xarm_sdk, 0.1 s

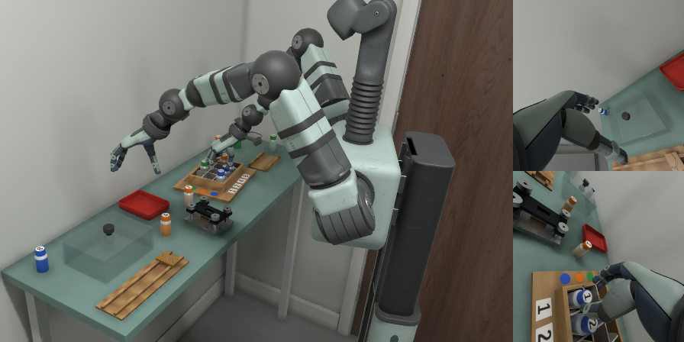R 439 -388 93, 3 -3 -100, 90 43 2, 37, tips 13 15 104, 20 64 105, 6 64 105, -9 35 49. L 561 28 271, 0 0 -100, -100 0 0, 81, tips 13 10 103, 18 -89 104, 3 -89 105, -11 -90 102. Base. Camera 157 1059 825, 10 -89 -45, -99 -15 8
right.set_servo_cartesian([439.3, -387.6, 92.7, 179.1, 2.1, 115.7])
right.set_gripper_position(387)
right.move_thumb(12.7, 14.8, 104.2)
right.move_index(20.3, 64.1, 104.8)
right.move_middle(5.6, 64.2, 105.1)
right.move_ring(-9.0, 35.1, 49.5)
left.set_servo_cartesian([561.1, 28.3, 271.1, 179.9, 0.1, -90.0])
left.set_gripper_position(850)
left.move_thumb(12.6, 10.3, 103.3)
left.move_index(17.8, -89.0, 104.3)
left.move_middle(3.4, -89.5, 105.3)
left.move_ring(-10.6, -90.1, 102.1)
base.move(0.0, 0.0, 0.0)

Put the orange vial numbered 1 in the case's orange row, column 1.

right.set_servo_cartesian([462.3, -352.6, 105.8, 178.8, 1.4, 108.7])
right.set_gripper_position(511)
right.move_thumb(12.8, 8.7, 105.1)
right.move_index(20.3, 70.6, 105.8)
right.move_middle(5.6, 70.2, 105.6)
right.move_ring(-8.5, 34.1, 53.9)
left.set_servo_cartesian([560.9, 29.0, 271.2, 179.9, 0.1, -90.0])
